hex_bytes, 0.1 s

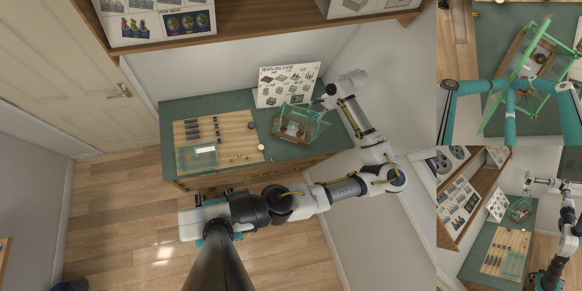R 502 833 483, -4 100 3, 35 -1 94, 2, tips 0 -8 195, 5 5 195, -5 5 195. Base. Camera 1161, -1 93 36, 100 1 0

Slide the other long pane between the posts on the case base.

800800800800800800FEA800800800800800800800800800800800800
